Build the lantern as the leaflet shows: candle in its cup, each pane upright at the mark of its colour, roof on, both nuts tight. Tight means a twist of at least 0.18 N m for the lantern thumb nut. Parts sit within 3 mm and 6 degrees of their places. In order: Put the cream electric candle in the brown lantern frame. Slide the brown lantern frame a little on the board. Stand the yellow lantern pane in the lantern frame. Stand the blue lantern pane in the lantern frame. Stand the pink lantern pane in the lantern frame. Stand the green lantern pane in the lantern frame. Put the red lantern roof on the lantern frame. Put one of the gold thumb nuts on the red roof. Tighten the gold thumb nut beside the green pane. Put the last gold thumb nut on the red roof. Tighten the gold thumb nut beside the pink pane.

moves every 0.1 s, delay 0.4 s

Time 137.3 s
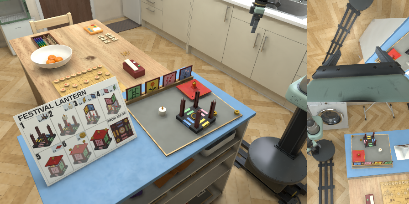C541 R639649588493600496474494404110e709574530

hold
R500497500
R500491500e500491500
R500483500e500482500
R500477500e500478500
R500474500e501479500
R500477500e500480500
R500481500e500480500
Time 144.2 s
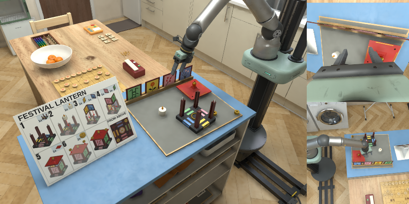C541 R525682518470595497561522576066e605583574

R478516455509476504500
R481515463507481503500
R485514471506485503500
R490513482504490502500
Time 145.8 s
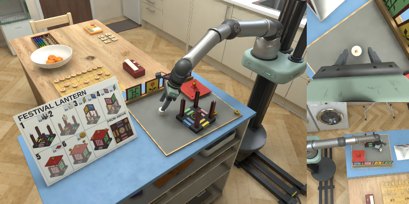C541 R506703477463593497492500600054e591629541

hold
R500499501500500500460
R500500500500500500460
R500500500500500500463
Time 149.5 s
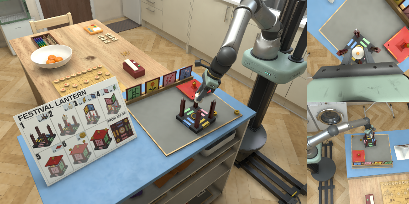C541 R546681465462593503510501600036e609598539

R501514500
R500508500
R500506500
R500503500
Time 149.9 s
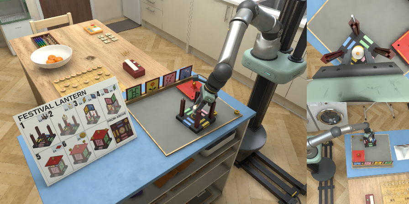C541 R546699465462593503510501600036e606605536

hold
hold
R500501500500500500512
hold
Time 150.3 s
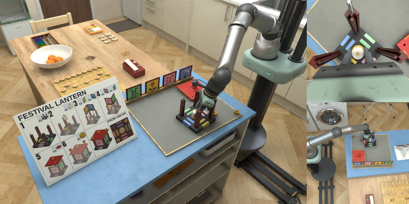C541 R546704465462593503510501600036e605607535

hold
hold
hold
hold
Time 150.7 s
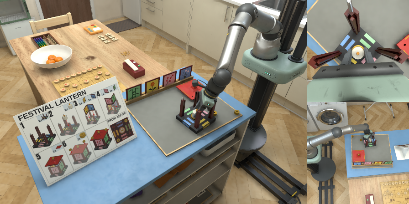C541 R546704465462592503509501600048e605607535

R500483498494490498500
R501465496487480497500
R502451499484478500500
R504447501485479503496e499464551
R509453516488481506500
R514466533490483507500
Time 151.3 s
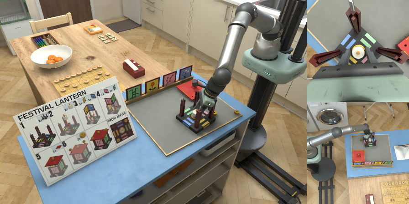C541 R546702465463593497503504600048e604605538

R519487542494486507500
R519506544497489506500
R513516531498493505500
R506519516498496504500
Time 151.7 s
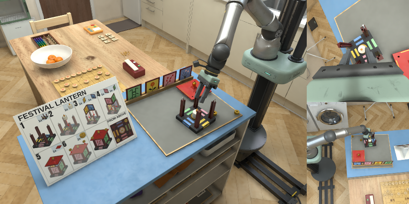C541 R548681468465588466472524593044e605588560

R503521507499496503500
R502521507499497502500
R502519505499498503500
R500514501500498505500
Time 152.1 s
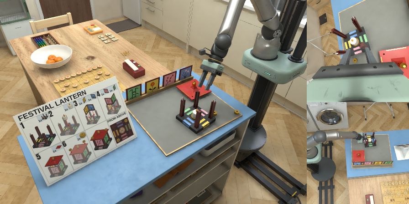C541 R555680485464581454454527585044e613576572

R498510498500498507500
R496511500499498507500
R497511499501497509500
R496512500507496517500e526514457
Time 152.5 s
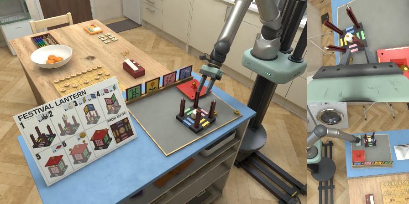C541 R557690488463579451449527582044e620575559

R496509500510495521500e531517455
R497504500507497514500e521512472
hold
R499501501500500501500
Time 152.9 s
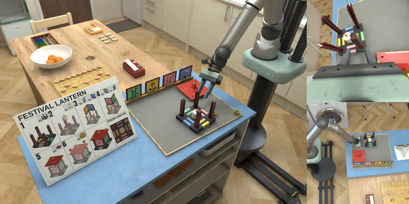C541 R555694487456574449442520579044e629578543

R500501500500500501500
hold
hold
R493510493500500500490
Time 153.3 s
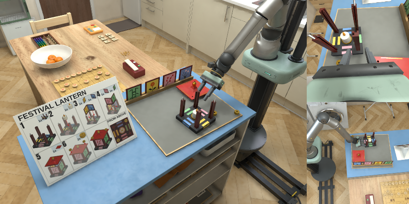C541 R554697487444568453436501577044e637583531

R485519487
R483521486
R486517488
R492510493
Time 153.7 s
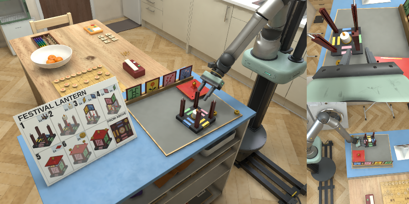C541 R554697487443568453436500577044e638583530

hold
hold
R501500500500500500466
hold
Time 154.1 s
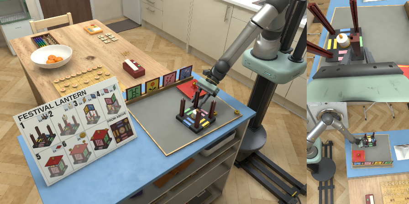C541 R548705481444568453436500577034e632592525

R500500500
hold
hold
hold
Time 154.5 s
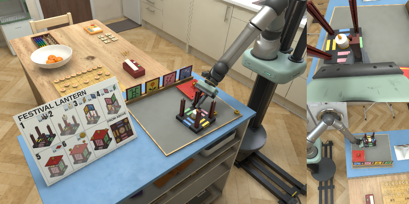C541 R547706481443568453436500577016e631593525

R506500500500505499500
R512500499501509499500
R517500499501512499500
R517500498500512499500
R515500498500511500500
R513500498500508500500
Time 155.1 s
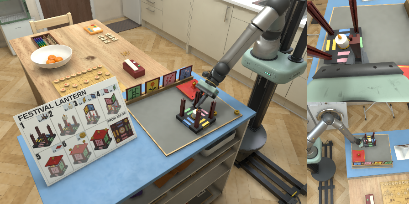C541 R548706481442568456440500580016e633593524

R509500499500505500500
hold
hold
hold
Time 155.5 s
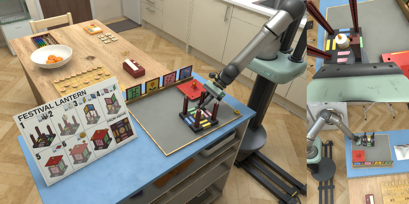C541 R554706481435569467454500589016e646595516

R502500499500499500520
hold
hold
hold
hold
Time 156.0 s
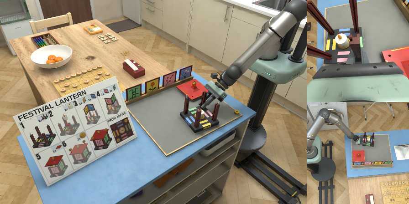C541 R555706481434568469457500590016e650596514

hold
R503482501
R506463503500499500500
R508449505
R505444506500498500494
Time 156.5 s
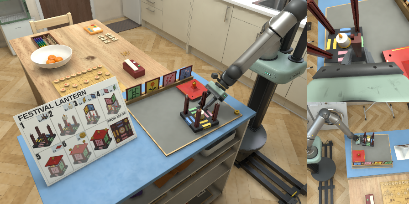C541 R556706480434569468456500590036e650596514

R495443511500498500500
R482449516500498500500
R467465519500498500500
R458480522500498500500
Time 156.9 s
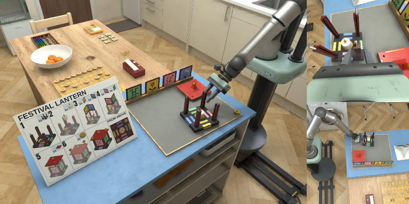C541 R558692482435568468456500590036e654585523

R453490523500498500500
R452495522499498500500
R451499522499498500500
R449501523500498500500
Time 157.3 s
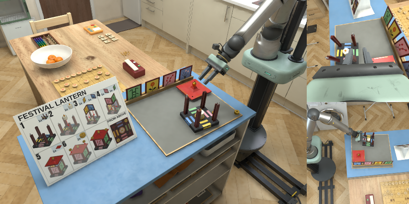C541 R551670488436568465453500588030e649571541

R448501524
R446500525500499500500
R447503525499498500500
R452513523499498500500
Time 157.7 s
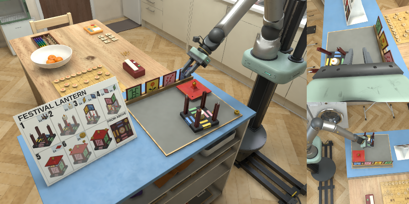C541 R530668498437568463450500587030e629572555

R463524518499498501500
R481531508
R494531503500499500500
R500524500
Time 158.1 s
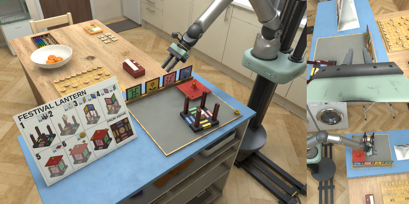C541 R506668508438568462448500585030e608581572

R500515500
R501507499
hold
hold
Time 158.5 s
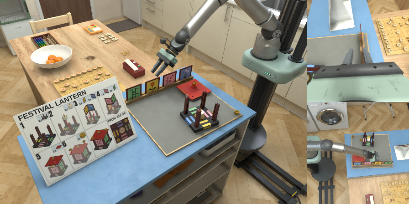C541 R496680513438568460446500584030e597591577

hold
hold
R494505508
R489511515500500500492
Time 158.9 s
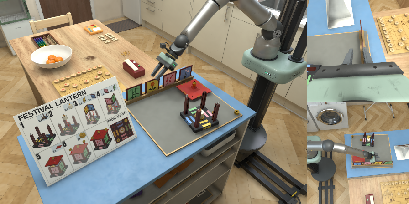C541 R496684513438568460446500584030e596593575

R489515512
R493516503
R495516499
R496513499
R499508499
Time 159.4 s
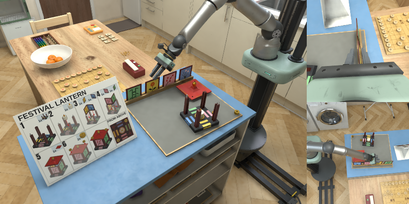C541 R493688517438568460446500584022e593595578

hold
hold
R500500500500501500478
hold
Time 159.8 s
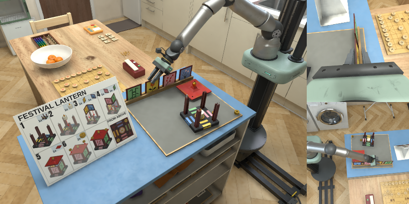C541 R491694517439568460446500584022e590600578

hold
hold
hold
hold
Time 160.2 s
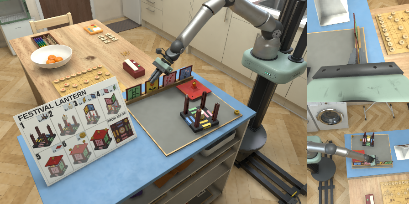C541 R491694517438568461446500584002e590600577

R500484500
R500467500
R500453500e512481515
R502447498500501500500e515478513
R511448490500502500500e521474500
R522456478500502500500e526472485
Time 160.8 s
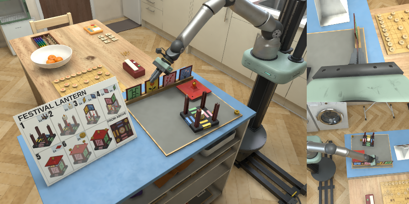C541 R491691517438568461447500584003e591599577

R531470467500502500500e530474472
R537482462500503500500e532477464
R540489459e534481461
R541491459500502500500e535485461
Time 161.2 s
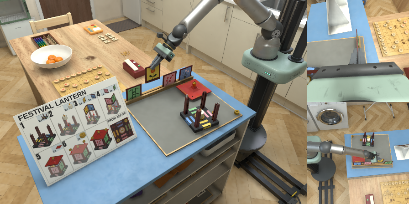C541 R493669515437568462448500585003e598589581

R541493459
R541493459501502500500
R541493459501502500500
R542492458500502500500
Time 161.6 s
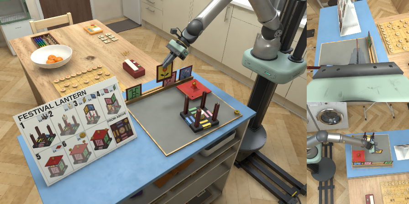C541 R509660499436568463451500587003e612578566

R541493459500502500500
R540493459500502500500
R538493461500502500500
R535495465500502500500
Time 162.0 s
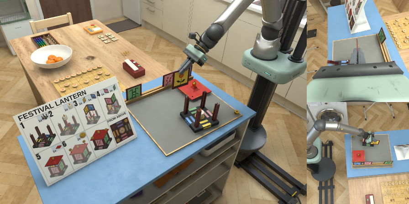C541 R527656481435568465453500588003e628574551

R528500472e513504487
R521506479
R511510488
R505511495500500500500
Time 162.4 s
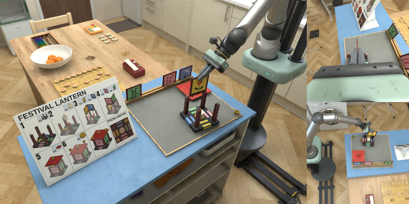C541 R545653463434568467456500590003e641575540

R500507499
R500502500
hold
hold
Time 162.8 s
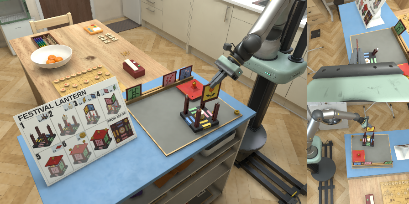C541 R555655453434568468457500590003e646577535

hold
R500500500
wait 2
R500509500500501500500
R500516500
R500515499
R500511500
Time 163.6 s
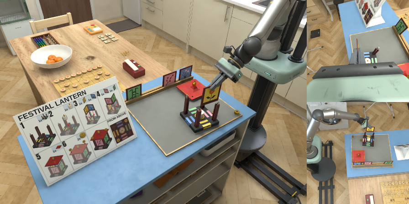C541 R555657453434568468457500590003e646577534

R500510501
R500513500
R500521500
R500529500
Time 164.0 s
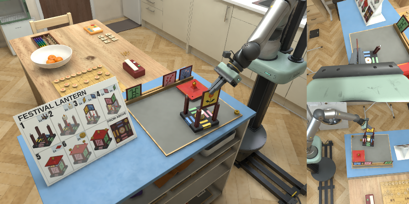C541 R555662453433568469458500591003e647579531

R500533500
R500533500
R500531500
R500527500
